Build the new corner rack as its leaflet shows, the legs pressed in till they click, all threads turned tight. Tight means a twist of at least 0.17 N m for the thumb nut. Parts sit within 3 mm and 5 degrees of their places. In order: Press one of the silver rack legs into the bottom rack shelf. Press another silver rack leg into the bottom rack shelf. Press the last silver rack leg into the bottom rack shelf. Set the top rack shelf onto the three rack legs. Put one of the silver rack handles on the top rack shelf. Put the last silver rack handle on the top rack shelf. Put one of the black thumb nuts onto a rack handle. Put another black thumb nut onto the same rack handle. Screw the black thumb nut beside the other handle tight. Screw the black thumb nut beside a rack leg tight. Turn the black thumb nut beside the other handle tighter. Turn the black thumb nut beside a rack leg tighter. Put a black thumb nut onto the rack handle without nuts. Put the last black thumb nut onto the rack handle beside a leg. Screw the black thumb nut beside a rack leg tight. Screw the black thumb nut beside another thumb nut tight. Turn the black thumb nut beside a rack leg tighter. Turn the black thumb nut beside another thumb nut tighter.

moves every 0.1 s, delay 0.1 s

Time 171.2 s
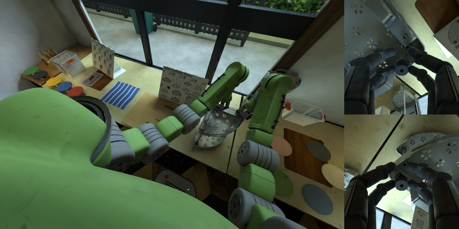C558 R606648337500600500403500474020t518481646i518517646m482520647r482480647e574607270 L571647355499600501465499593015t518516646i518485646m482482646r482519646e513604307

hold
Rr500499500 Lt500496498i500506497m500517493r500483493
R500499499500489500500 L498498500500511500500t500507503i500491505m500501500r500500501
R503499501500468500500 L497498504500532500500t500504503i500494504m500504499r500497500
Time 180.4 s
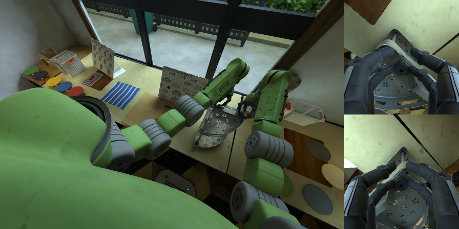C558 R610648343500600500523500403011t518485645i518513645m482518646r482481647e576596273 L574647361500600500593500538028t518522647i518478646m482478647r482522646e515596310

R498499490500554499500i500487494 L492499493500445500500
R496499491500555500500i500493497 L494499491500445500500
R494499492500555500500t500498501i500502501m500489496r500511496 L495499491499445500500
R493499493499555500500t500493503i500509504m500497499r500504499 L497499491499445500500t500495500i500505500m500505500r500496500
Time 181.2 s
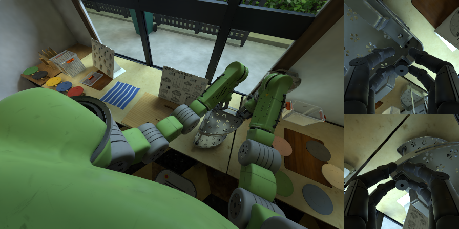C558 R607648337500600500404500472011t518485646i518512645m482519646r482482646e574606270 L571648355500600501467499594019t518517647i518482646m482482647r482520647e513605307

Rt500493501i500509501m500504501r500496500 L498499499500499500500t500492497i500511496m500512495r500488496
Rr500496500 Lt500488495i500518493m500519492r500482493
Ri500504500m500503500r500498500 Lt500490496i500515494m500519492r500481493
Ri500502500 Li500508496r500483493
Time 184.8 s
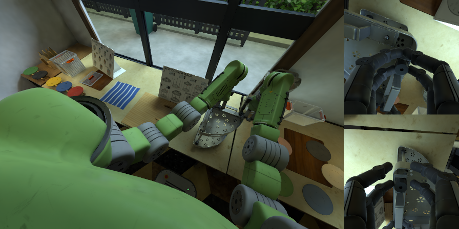C558 R610648341499600499484499401028t518478646i518522647m482523647r482478647e576597273 L571647358499600499524501597003t518511645i518491644m482483646r482518647e513600309

R498499505501456499500i500495500m500495500r500502500 L500499502500523500500
R498499502501476499500t500505500i500495500m500495500r500500499 L499499501501513500500t500503500i500497500m500502499r500498498
Rt500501500i500499500m500499500r500504499 Lt500508501i500491502m500498500r500504500
R498499498500500500500t500503499i500494498m500495498r500510497 Lt500509501i500489502m500496500r500506500
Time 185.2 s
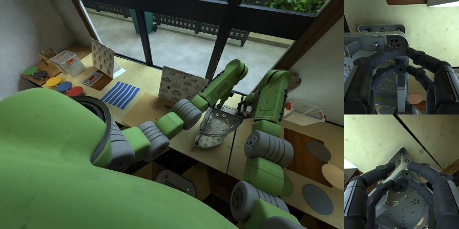C558 R610648343500600500536500407016t518484646i518516647m482517647r482479647e576595274 L571648359499600500550500587011t518514645i518488645m482481646r482517646e513599309

R499499497500511500500t500506497i500489495m500488495r500517494 L497499498500493500500m500496500r500506500
R499499494500532500500t500511495i500482492m500481492r500523491 L497499497500482500500m500496500r500504500
R499498492500547500500t500510496r500522491 L497499495500474500500m500499500r500501500
R498498491500552500500i500492496m500481492 L497499494500472500500
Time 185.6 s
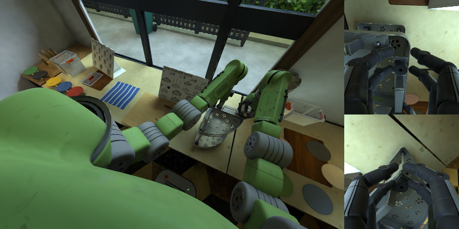C558 R610648342500600500505500400000t518491643i518504642m482517646r482482646e576598273 L571648358499600500533500594028t518522646i518478647m482477646r482523646e513600308

R496499491500553500500t500499501i500502501m500489496r500512496 L497499494500472500500
R494500492500553500500t500494503i500509504m500496499r500505499 L498499495500472500500
R493499493500552500500t500494502 L499499495500472500500t500496500i500505500m500504500r500496500
R492499494500552500500t500497501i500504502m500493498r500508498 L499499495500472500500
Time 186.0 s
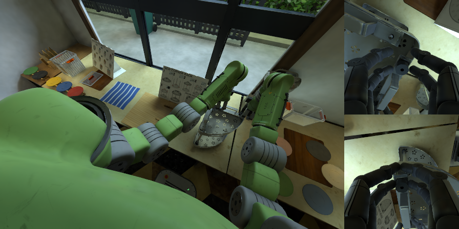C558 R609648339500600500432500426003t518489645i518508644m482518646r482482647e575604271 L571647357500600500491500600028t518522646i518478647m482477646r482522646e513603308

R493499496499543500500i500501500r500508497 L499500496500477500500t500496500i500506500m500504500r500496500
R496499498499523500500t500497500i500504500m500497498r500503498 L498500498500488500500t500497500i500503500m500504500r500501500
R498498499500507500500t500493501i500509501m500502499r500498499 L498499498500496500500t500498499i500505498m500504499r500495498
Rt500491501i500511502m500503500r500495500 L498499498t500494497i500511495m500510496r500488496
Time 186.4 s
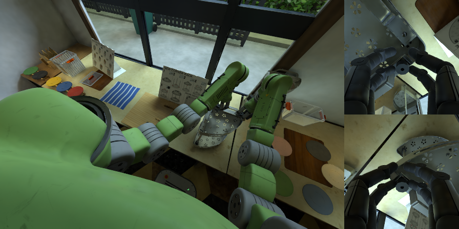C558 R607648337500600500405500468011t518485645i518513645m482519646r482482647e574606270 L571648355499600500465500594017t518517646i518484647m482482646r482521647e513604307

Rm500503500r500495500 Lt500490495i500517492m500516493r500480492
R499499499 Lt500490496i500515493m500517493r500480492
Li500509496m500516493
Lt500499500i500501500m500512495r500486495
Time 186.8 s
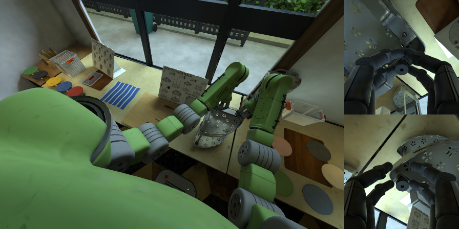C558 R607648338500600500405500468028t518478646i518522646m482522646r482477646e574606270 L571648355499600500465500594000t518509642i518497641m482484645r482518645e513604307

R498496499t500495500i500505500m500505500r500496500 Lt500507503i500491504m500502499r500497499
R498489499500498500500 Li500490504m500501500r500498500
R499486500500493500500 Lt500504502i500493503m500504499r500495499
R500491501500486500500t500499500 Lt500496498i500505498m500511496r500487496
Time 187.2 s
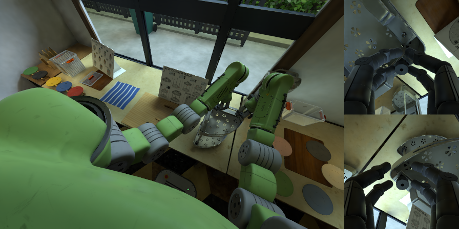C558 R607645338500600500406500465036t518473646i518526647m482526646r482474646e574603271 L571647355499600500465500594009t518515645i518489644m482482646r482519646e513604307

R501496501500480500500 Lt500490496i500513494m500517493r500481492
R501497501500478500500 Lm500517493
R501497502500478500500 Lt500495498i500507497
R501497502500478500500 Lt500499500i500501500m500513495r500486495
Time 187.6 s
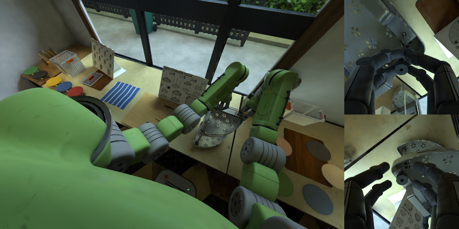C558 R608643339500600500420500440038t518473646i518527647m482527646r482473646e575601272 L571648355499600500465500594000t518509643i518496641m482483645r482517645e513604307

R500497501500478500500 Lt500507502i500492503m500503499r500497499
R501497501500478499500 Lt500508503i500491504m500501500r500498500
R499497502500480500500 Lt500505502i500493503m500503499r500496499
R496498503501484500500 Lt500497499i500504498m500510496r500489496
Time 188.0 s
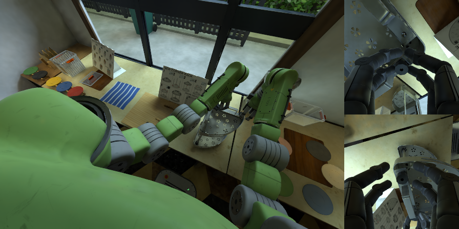C558 R609643340500600499444499417038t518473646i518527647m482527646r482473646e575598273 L571647355499600500465500594009t518515645i518490644m482482646r482519646e513604307

R491499504501489500500 Lt500490496i500513494m500517493r500482493
R485499506500494500500 Lr500482493
R480499508
R479499508 Lt500499500i500501500m500513496r500486495
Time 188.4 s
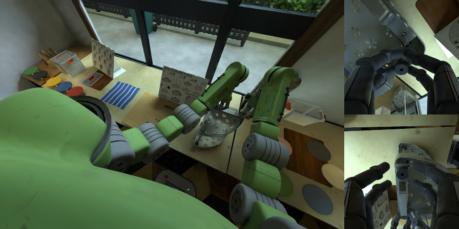C558 R604642343499600500457499410038t518473646i518527647m482527646r482473646e573597274 L571648355499600500465500594000t518509643i518497641m482484645r482517646e513604307

R484499506t500505500i500495500m500496500r500505500e494497505 Lt500506502i500492503m500503499r500496499
R492500502 Lt500507503i500490504m500501500r500498500
Ri500495500m500496500 Lt500505502i500493503m500503499r500496499
Rt500505500i500495500m500496500r500505500 Lt500497499i500503499m500510497r500489496
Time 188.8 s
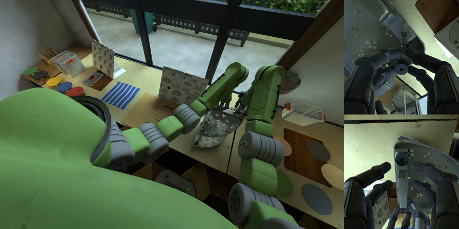C558 R600644345500600500457499410030t518477646i518523647m482524646r482477646e572598274 L571648355499600500465500594009t518514645i518490644m482482646r482518646e514604307

Ri500495500m500496500r500505500 Lt500491496i500513494m500517493r500482492
Rt500505500i500495500m500496500r500505500 Lt500491496
Rt500505500i500495500m500496500r500505500 Li500508496r500483493
Ri500495500m500496500r500505500 Lt500499500i500501500m500512496r500487496
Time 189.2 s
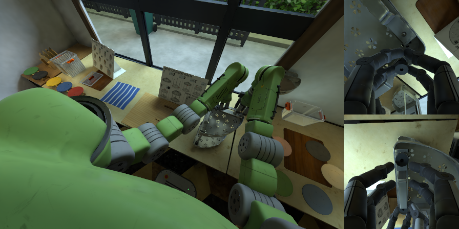C558 R600644345499600500457500410019t518482646i518518647m482520646r482482646e571598275 L571648355499600500465500594000t518509643i518497641m482484645r482517645e513604307

Rt500505500i500495500m500496500r500505500 Lt500507503i500491504m500502500r500497500
Rt500504500i500495500m500496500r500505500 Li500490504m500501500r500498500
Rt500504500i500496500m500496500r500504500 Lt500506503i500489504m500501501r500498501
Rt500501499i500498499m500498499r500502499 Lm500501501
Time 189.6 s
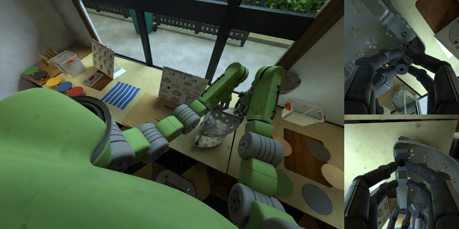C558 R600643345500600500457500410008t518488646i518512647m482517647r482487647e571598274 L571648355499600500465500594010t518515645i518489645m482483646r482519646e513604307

Rt500507497i500488495m500487495r500513494 L498499501500516500500m500502501r500496500
Rt500515492i500478488m500476488r500525487 L497500504500539500500
Rt500521488i500470481m500466481r500534479 L498500506500552500500r500495499
Rm500467481 L499500506500555500500m500502500r500495499
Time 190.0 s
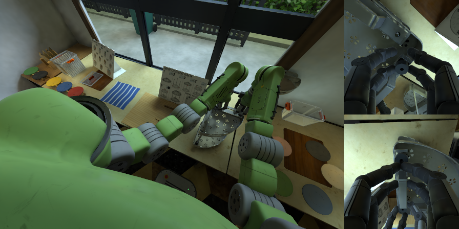C558 R600644345499600500457499410000t518493644i518504643m482515646r482488646e571598275 L571648357500600500502500600016t518516647i518484646m482483647r482519647e513602308

Rt500511494i500484491m500476488r500525487 L501499505500555500500m500503500r500494499
Rt500503498i500494497m500485494r500516493 L502499504500555500500
Rt500496501i500504501m500495498r500506498 L503499503500556500500m500503499r500494498
Rt500495501i500506502m500497499r500504499 L504499503500555499500m500504499r500494498
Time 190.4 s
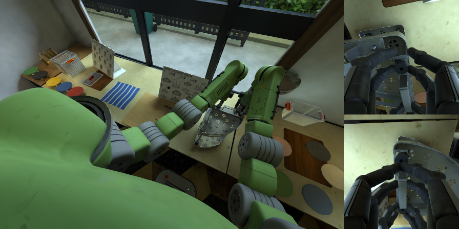C558 R600644345500600500457500410000t518493644i518504643m482515646r482488646e571598274 L572648359499600500575501566016t518516647i518484646m482483648r482518648e514596310

Rm500497499 L503499501500539499500m500504498
Rt500505498i500494497m500486495r500514494 L500499499500518500500t500501500i500498501m500504498r500492497
Rt500517491i500477486m500469484r500529483 Lt500506500i500493501m500499498r500497497
Rt500526485i500466476m500458473r500539473 L498500497500500500500t500507500m500498498r500498497
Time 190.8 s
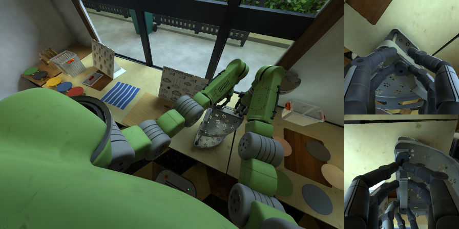C558 R600644345500600500457500410000t518492644i518506643m482517646r482490646e571598274 L573648361499600500597501526017t518517647i518484647m482481648r482521648e515594310

Rt500521487i500471479m500459474r500537474 Lm500498498r500498497
Rt500514492i500480487m500467482r500530482 L499499497t500502500m500498499
Rt500507496i500488494m500476489r500521489 Lr500499498
Rt500500499i500498499m500485494r500512494 Lm500499501
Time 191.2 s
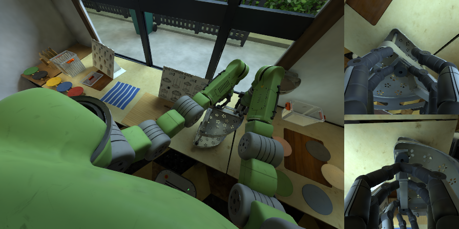C558 R600644345500600500457499410000t518494643i518504642m482516646r482490645e571598274 L573648361499600500597501526029t518523647i518478647m482478646r482521646e515594310

Rt500493502i500508503m500495499r500502499 Lr500499499
Rt500493502i500509503m500496499 Lr500501501
Ri500507503 Lr500502502
Rt500510495i500487493m500479490r500521490 Lr500502502
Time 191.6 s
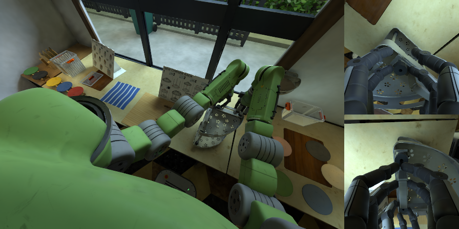C558 R600643345500600500457500410007t518487645i518510644m482516646r482488646e571598275 L574648360499600500597501526030t518523647i518478647m482477647r482521645e515594310

Rt500523488i500469481m500465480r500535479
Rt500526485i500465476m500459474r500540473 Lr500501501
R499499499t500517490i500476484m500464478r500536477 L496499498500488499500
Rt500511494i500485491m500472485r500528484 L493499497500470499500
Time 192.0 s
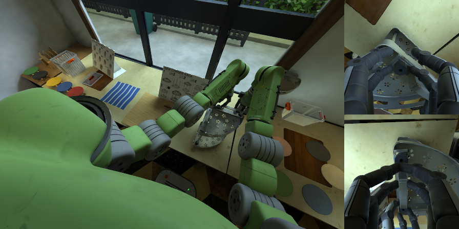C558 R600644345500600500457500410000t518493642i518503641m482515646r482489645e571598275 L573648360499600500596501528030t518523647i518478647m482477647r482522647e515595310

Rt500504498i500494497m500481492r500519491 L492499495500460500500r500501500
Rt500497501i500503502m500490497r500509497 L492499494500457500500
Rt500492502i500509504m500497499r500503499 L493499493500456500500
Rt500493502i500509504 L495499493500456500500t500499500i500502500m500501500r500499500
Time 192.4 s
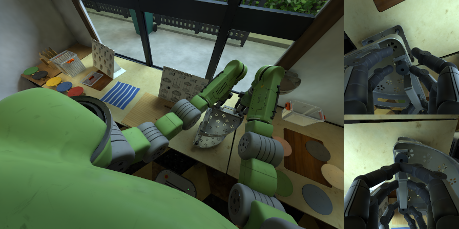C558 R600644345500600500457500410000t518491643i518505642m482515646r482488646e572598275 L571648359500600500564500577030t518523647i518477647m482477647r482523647e513600308

Rt500502499i500498499m500488495r500513495 L497500494500469500500t500494500i500506500m500506500r500493500
Rt500517492i500478487m500471485r500528484 L498500497500487501500t500489500m500511500r500489500
Rt500527484i500464474m500459473r500540472 L498500498500497501500t500495500i500506500m500505500r500499500
Rt500521488i500471480m500459474 Lt500495500i500506499m500506500r500501499
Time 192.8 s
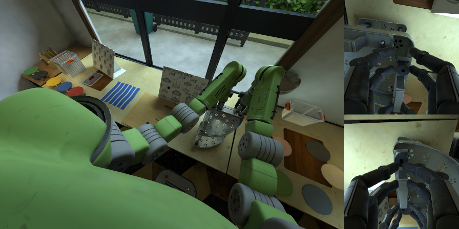C558 R600644345499600500457500410000t518493642i518504641m482515646r482489645e572598275 L570648357500600501531499595017t518516647i518482647m482483647r482520648e512602308

Rt500513493i500480488m500467482r500531481 L498500498t500497499i500507498m500506498r500491497
Rt500507497i500489495m500476489r500523489 Lt500488495i500518492m500518492r500477492
Rt500499500i500498500m500485494r500514494 Lt500480489i500528484m500530483r500464483
Rt500493503i500508504m500495499r500504499 Lt500479488i500529482m500535479r500460479
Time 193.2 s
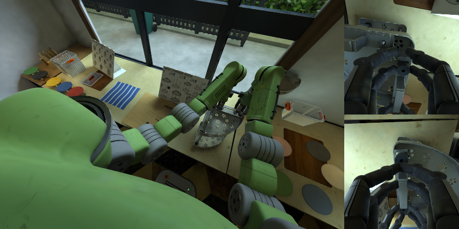C558 R600644345500600500457500410000t518493642i518504641m482515646r482489646e572598275 L570648357500600501531500595000t518508644i518494643m482486646r482520647e512602307

Rt500492503i500509504m500497499r500503499 Lt500485491i500520487m500531482r500464481
Rm500496499 Lt500496498i500507497m500518492r500476491
Rt500510495i500487493m500479490r500520490 Lt500507502i500492503m500504499r500491498
Rt500523487i500470480m500464479r500534478 Lt500510503i500487505m500499500r500495500
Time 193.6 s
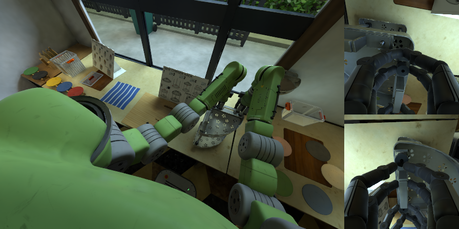C558 R600643345499600500457500410010t518485645i518512645m482516646r482488646e571598275 L570648357500600501532499595000t518507643i518496642m482485646r482520647e512602307

Rt500527484i500465475m500459473r500539472 L498499499500501500500
Rt500517490i500477484m500463478r500535477 L498499499500504500500m500501500r500493499
Rt500510495i500485492m500471485r500527485 L499500499500507500500i500497501r500492498
Rt500503499i500494498m500480492r500518492 L499500500500508500500r500491498
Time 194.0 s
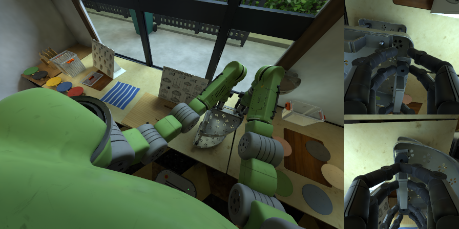C558 R600644345499600500457499410000t518493642i518503640m482515645r482490645e571598275 L570648357500600501535499594016t518516646i518484647m482483647r482520648e512602308

Rt500497501i500504502m500490497r500509497 L499500499500508500500t500499500i500501500m500503499r500490497
Rt500492503i500510505m500497500r500503500 L499500499500507500500r500489497
Ri500509504m500496499 L499500499500507500500r500489497
Rt500502499i500498499m500487495r500512495 L499500499500508500500m500504499r500488497
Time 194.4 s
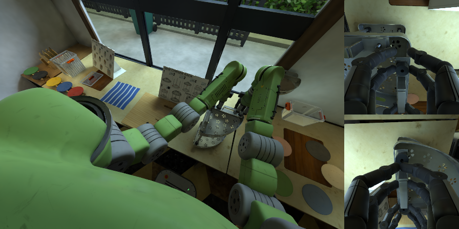C558 R600643345500600500457500410005t518488644i518509644m482516647r482488646e572597275 L570648358500600501545499589015t518516646i518484647m482483647r482519648e512601308

Rt500517492i500477487m500471485r500528485 L499499499500508500500r500488496
Rt500527484i500464474m500458473r500540472 L499499499500508500500m500505499r500487496
Rt500521487i500471479 L499500499500508500500r500486496
Rt500513492i500481488m500466481r500531481 L499500499499508500500r500486495
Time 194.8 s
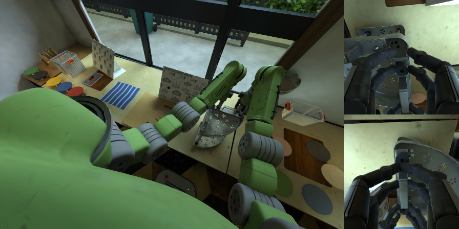C558 R600644345499600500457499410000t518493641i518503641m482516646r482490645e571598275 L570648358500600501555499584015t518515646i518485647m482483647r482519648e512601308

Rt500507497i500490495m500475488r500522488 L499499499499508500500m500506498r500485495
Rt500499500i500499500m500484494r500513494 L499500499500508500500m500507498
Rt500493503i500508504m500494498r500503499 L499500498500507500500r500485495
Rt500492503i500510504m500496499r500502499 L499500498t500501501i500499500m500506498r500486495
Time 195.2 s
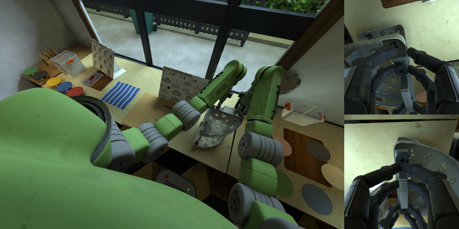C558 R600644345499600500457500410000t518492642i518504642m482516646r482489646e571597274 L571648359500600500563500577015t518515646i518485647m482483647r482518647e513600309

Ri500508503 Lt500507501i500493500m500500498r500492495
Rt500510495i500487493m500478490r500520490 Lt500507500i500492500m500498498r500493495
Rt500523488i500470481m500464479r500534479 L498500498500500500500t500506500m500498498r500495496
Rt500527485i500465476m500458473r500539473 Li500497500m500498499r500496497
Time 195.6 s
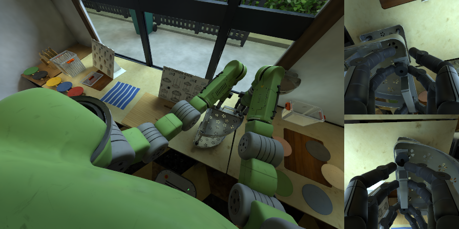C558 R600644345499600500457499410000t518491642i518505642m482516646r482490645e571598275 L571648359500600500565500576027t518521647i518479647m482481646r482518645e513600309

Rt500517491i500477485m500462478r500534478 Lm500498499r500497498
Rt500510495i500485492m500470485r500526485 L499498498m500497500r500498498
Rt500503498i500494497m500479491r500518491 Lm500498501r500498499
Rt500496501i500503502m500489496r500508497 Lr500499500
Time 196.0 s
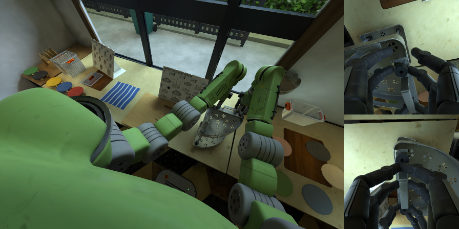C558 R600644345499600500457499410000t518493642i518504641m482516646r482490645e571598275 L571648359500600500565500576030t518523647i518477647m482478645r482519644e513600309

Rt500492503i500510505m500496499r500502500 Lm500499501r500499500
Lr500500501
Rt500501500i500499500m500488496r500510496 Lr500500501
Rt500516493i500479488m500472487r500526486 Lr500501501
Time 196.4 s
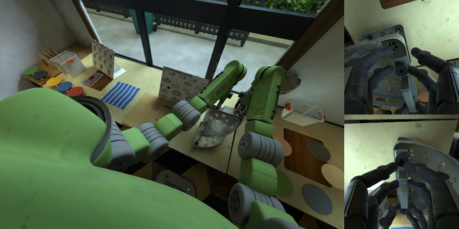C558 R600643345499600500457500410009t518486645i518511645m482517646r482489646e572598275 L571648359500600500565500576030t518523647i518477647m482477646r482520646e513600309

Rt500527485i500464475m500459475r500538474 L498499498500495500500
Rm500459474r500539473 L497499495500476500500r500501500
Rt500514492i500480488m500467482r500531481 L496499492500456500500r500501500
Rt500507496i500489494m500476488r500523488 L496498491500448500500r500501500
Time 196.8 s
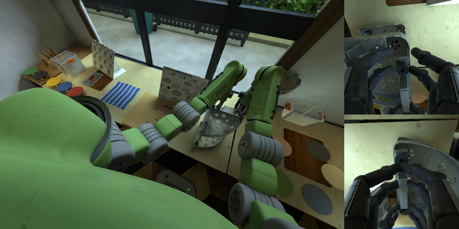C558 R600644345499600500457500410000t518493642i518503641m482515646r482489645e571598275 L570648357500600500535500594030t518523647i518477647m482477646r482522646e512602308

Rt500500499i500499500m500485494r500514494 L497498492500452500500t500496500i500503500m500503500
Rt500493503i500508504m500495499r500504499 L498499495500472500500t500491500i500509500m500508500
Rt500492503i500510504m500497499r500503499 Lt500498500i500502500m500501500r500498500
Rt500494502i500508503 Lt500491496i500514495m500514495r500484495
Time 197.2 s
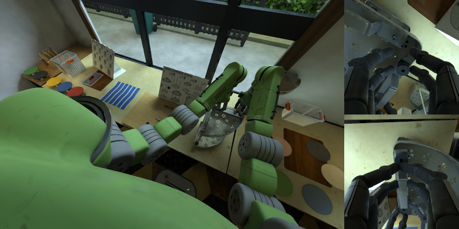C558 R600643345500600500457500410005t518488644i518509644m482516647r482488646e572598275 L570648355500600500491500600018t518517647i518482647m482482646r482522646e512605307

Rt500510495i500487493m500479490r500521490 L499499499500500500500t500482491i500526486m500526487r500469487
Rt500523488i500470481m500464479r500534479 Lt500472485i500538476m500538477r500458476
Rt500527485i500465476m500459473r500539473 L499499498500501500500t500479488i500529481m500538477r500459476
Rt500517490i500477484m500463477r500535477 Lt500486492i500520489m500534481r500463480
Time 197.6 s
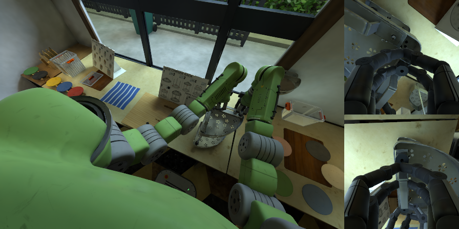C558 R600644345499600500457499410000t518493642i518503640m482516646r482490645e572598275 L570648355500600500491500600000t518507642i518497639m482485645r482518645e512605307

Rt500510495i500485492m500471485r500527485 L498499498500500500500t500493496i500511495m500526488r500471487
Rt500503498i500494497m500480491r500518491 Lt500500499i500502499m500517493r500480492
Rt500496501i500503502m500489497r500509497 L499499499t500506502i500492503m500507498r500490497
Rt500492502i500510504m500496499r500502499 Lt500510503i500486505m500501500r500497499
Rt500493502r500502499 Lm500501500r500496499
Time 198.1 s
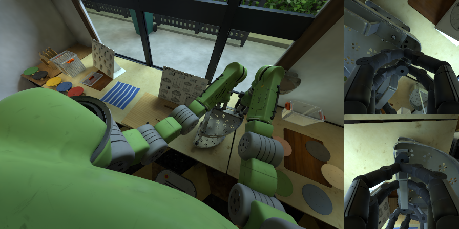C558 R600644345500600500457500410000t518491643i518505642m482516646r482489646e572598275 L570648355500600500491500600001t518511643i518494641m482484645r482519646e512604307

Rt500502499i500498499m500486495r500511495 L498500499500503500500t500496498i500506497m500515494r500481493
Rt500517493i500478488m500471485r500528485 L498500499500506500500t500481491i500526486m500530484r500467483
Rt500527485i500464475m500458473r500540473 L499499500500507500500t500474486i500535478m500538476r500458475
Rt500521488i500471480 L499499500500507500500t500482490i500525484m500537477
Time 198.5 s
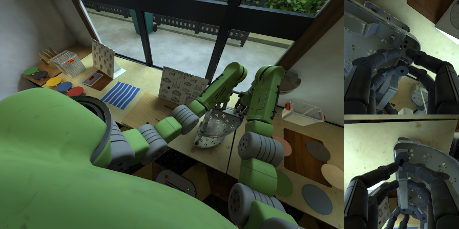C558 R600644345499600500457499410000t518493642i518504641m482516646r482490645e572598275 L570648355500600500496500600000t518508641i518497639m482485645r482518646e512604307

Rt500513492i500481488m500467481r500531481 L499499500500508500500t500490494i500514492m500529484r500467483
Rt500507496i500490494m500475488r500522488 L499499500500508500500t500496498i500505498m500521491r500476490
Rt500500499i500499500m500484494r500513494 L499499499500508499500t500503501i500496502m500512496r500485495
Rt500493503i500508504m500494498r500504499 L499499499500508499500t500510504i500486506m500502500r500495499
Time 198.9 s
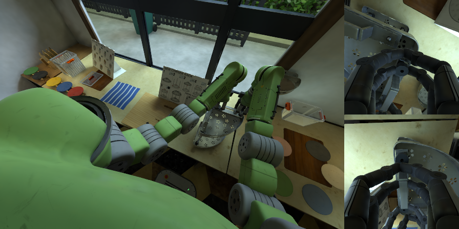C558 R600644345500600500457500410000t518493642i518504641m482516646r482490645e572598275 L570648356500600500508500600000t518508642i518497640m482484645r482518646e512604307

Rt500492503i500510504m500496499r500502499 L499499499500507500500t500510503i500485505m500501500r500496499
Ri500508504 L499499500500507500500t500502501i500496502m500509497r500488496
Rt500510496i500487494m500478491r500520491 L499500500500508500500t500486493i500519490m500525488r500472487
Rt500523488i500470481m500464479r500534479 L499500500500508500500t500474486i500535478m500538477r500459475
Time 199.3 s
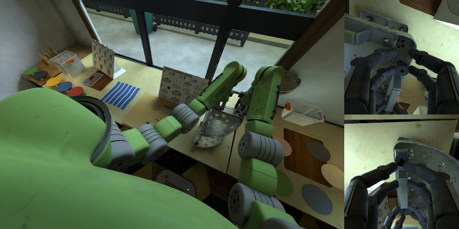C558 R600644345500600500457500410011t518485645i518512645m482516646r482488646e572598275 L570648357500600500518500598013t518516644i518486644m482484646r482519646e512603307

Rt500527485i500465475m500459473r500539473 L499499499500508500500t500478488i500530480m500538476r500458475
Rt500517490i500476484m500463477r500535477 L499499499500507500500t500487493i500518489m500534480r500463479
Rt500510495i500485492m500471485r500527485 L499499499500505500500t500494497i500509496m500526487r500471486
Rt500503498i500494497m500480491r500518491 Lt500497498i500504498m500521490r500475489
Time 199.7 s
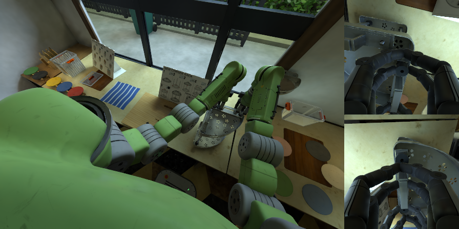C558 R600644345499600500457499410000t518493642i518503641m482515646r482490645e571598275 L570648357500600500528500596000t518507641i518497639m482485645r482518646e512602308

Rt500496501i500503502m500489496r500509497 Lt500503500i500497501m500514494r500482493
Rt500492503i500510504m500496499r500502500 L499499498500500500500t500512503i500485505m500502499r500495498
Lt500518505i500478507m500494501r500504501
Rt500502499i500498499m500487495r500511495 Lt500515505m500493501r500505501
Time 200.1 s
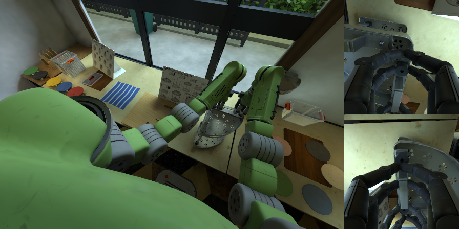C558 R600643345500600500457500410005t518488644i518508644m482517646r482489646e572598275 L570648357500600500529500596009t518515643i518490642m482483645r482519646e512602308

Rt500517492i500478487m500470485r500527485 Lt500507503i500489503m500492502r500504501
Rt500527484i500464475m500458473r500540472 Lt500501501m500496501r500503500
Rt500521488i500471480r500539473 Lt500499500i500499500r500501500
Rt500513493i500481489m500467482r500531481 Lt500499500i500501500m500501500r500499500
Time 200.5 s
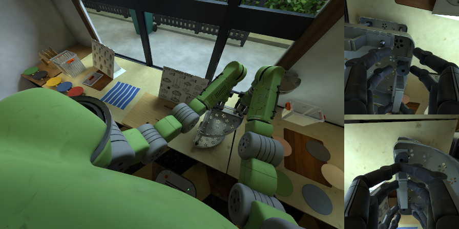C558 R600644345499600500457500410000t518493642i518503640m482515646r482490645e571598275 L570648357500600500529500596034t518525647i518475647m482476647r482524647e512602307

Rt500507496i500490495m500476488r500523488 Lt500499500r500499500
Rt500500499i500499500m500485494r500514494 Lt500499500
Rt500493503i500508504m500495499r500504499
Rt500492503i500510504m500496499r500503499
Lt500499500i500501500
